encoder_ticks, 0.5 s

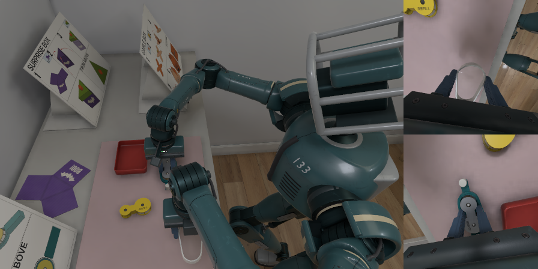R joints 95 26 -84 94 -84 97 154, 459 -72 884, -1 1 -100, 100 9 -1, 25. L joints 127 44 -109 115 -63 86 -19, 379 162 942, -1 0 -100, -100 -8 1, 58. Torso joints 250. Base. Camera 367 462 1580, -2 -70 -71, -100 0 2
3129,2340,1088,3122,1088,3152,3803,25,3495,2546,803,3359,1335,3026,1828,58,250,0,0,2048

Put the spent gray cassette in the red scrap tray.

3139,2338,1094,3118,1097,3162,3802,0,3495,2547,803,3360,1335,3027,1828,48,250,0,0,2048
